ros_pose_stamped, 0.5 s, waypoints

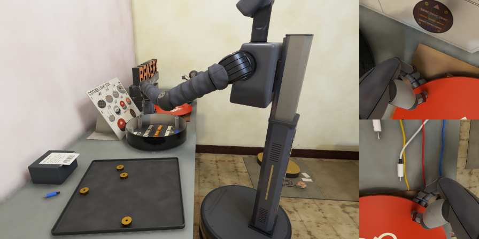R 614 -252 34, 17 77 -61, -11 -60 -79, 11, tips 15 33 124, 24 59 126, 6 58 125, -10 40 66, -21 39 59. L 643 57 33, 2 -79 -62, -1 -62 79, 11, tips 15 -33 124, 24 -59 126, 6 -57 125, -10 -40 66, -21 -39 60. Base. Camera -214 1023 504, 52 -77 -37, -83 -56 0
right_pose: {position: {x: 0.6140, y: -0.2518, z: 0.0341}, orientation: {x: -0.894, y: 0.086, z: -0.052, w: 0.437}}
right_gripper: {position: 0.0106}
right_thumb: {thumb_x: 0.0148, thumb_y: 0.0333, thumb_z: 0.1242}
right_index: {index_x: 0.0242, index_y: 0.0592, index_z: 0.1257}
right_middle: {middle_x: 0.0063, middle_y: 0.0585, middle_z: 0.1252}
right_ring: {ring_x: -0.0097, ring_y: 0.0403, ring_z: 0.0662}
right_little: {little_x: -0.0210, little_y: 0.0390, little_z: 0.0595}
left_pose: {position: {x: 0.6431, y: 0.0571, z: 0.0332}, orientation: {x: 0.900, y: 0.000, z: 0.010, w: 0.437}}
left_gripper: {position: 0.0105}
left_thumb: {thumb_x: 0.0152, thumb_y: -0.0328, thumb_z: 0.1242}
left_index: {index_x: 0.0235, index_y: -0.0592, index_z: 0.1256}
left_middle: {middle_x: 0.0061, middle_y: -0.0575, middle_z: 0.1254}
left_ring: {ring_x: -0.0101, ring_y: -0.0401, ring_z: 0.0659}
left_little: {little_x: -0.0212, little_y: -0.0393, little_z: 0.0598}
base: {forward: 0.0000, left: 0.0000, turn_left: 0.000}

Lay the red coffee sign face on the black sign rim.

right_pose: {position: {x: 0.6143, y: -0.2518, z: 0.0340}, orientation: {x: -0.893, y: 0.086, z: -0.052, w: 0.438}}
right_gripper: {position: 0.0000}
right_thumb: {thumb_x: 0.0159, thumb_y: 0.0399, thumb_z: 0.1225}
right_index: {index_x: 0.0235, index_y: 0.0515, index_z: 0.1243}
right_middle: {middle_x: 0.0064, middle_y: 0.0524, middle_z: 0.1238}
right_ring: {ring_x: -0.0097, ring_y: 0.0403, ring_z: 0.0652}
right_little: {little_x: -0.0216, little_y: 0.0388, little_z: 0.0594}
left_pose: {position: {x: 0.6431, y: 0.0569, z: 0.0335}, orientation: {x: 0.899, y: -0.001, z: 0.010, w: 0.438}}
left_gripper: {position: 0.0000}
left_thumb: {thumb_x: 0.0152, thumb_y: -0.0411, thumb_z: 0.1225}
left_index: {index_x: 0.0232, index_y: -0.0520, index_z: 0.1245}
left_middle: {middle_x: 0.0063, middle_y: -0.0511, middle_z: 0.1241}
left_ring: {ring_x: -0.0101, ring_y: -0.0402, ring_z: 0.0650}
left_little: {little_x: -0.0218, little_y: -0.0392, little_z: 0.0592}
